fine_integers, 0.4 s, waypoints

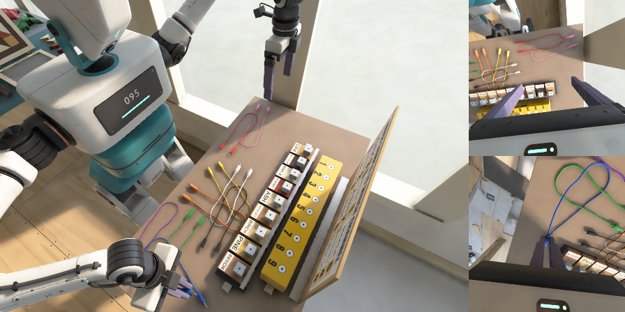R 468 -274 74, 22 7 -97, -30 96 0, 12. L 406 345 294, 0 0 -100, 0 100 0, 128. Base. Camera 655 -271 788, -35 49 -80, 84 53 -4
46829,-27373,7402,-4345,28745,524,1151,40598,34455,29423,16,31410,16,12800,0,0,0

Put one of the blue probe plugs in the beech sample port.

45850,-25289,8761,-11530,28996,138,0,40608,34490,29279,14,31413,6,12800,-2,0,0
